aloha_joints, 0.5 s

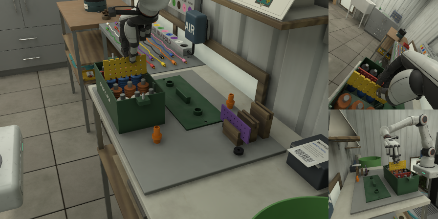R joints -6 18 93 21 88 -127, 567 220 204, -3 13 -99, -4 99 13, 1, tips 20 56 177, 33 77 178, 8 78 177, -15 61 79, -31 59 72. Torso joints 458. Base. Camera 321 -763 612, 30 80 -52, 94 -35 0
[-0.100, 0.305, 1.627, 0.369, 1.537, -2.223, 0.00, 0.020, 0.056, 0.177, 0.033, 0.077, 0.178, 0.008, 0.078, 0.177, -0.015, 0.061, 0.079, -0.031, 0.059, 0.072, 0.458, 0.000, 0.000, 0.000]

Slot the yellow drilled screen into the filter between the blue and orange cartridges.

[-0.101, 0.310, 1.638, 0.379, 1.522, -2.229, 0.00, 0.021, 0.068, 0.173, 0.033, 0.072, 0.176, 0.009, 0.072, 0.175, -0.015, 0.062, 0.079, -0.031, 0.059, 0.072, 0.458, 0.000, 0.000, 0.000]
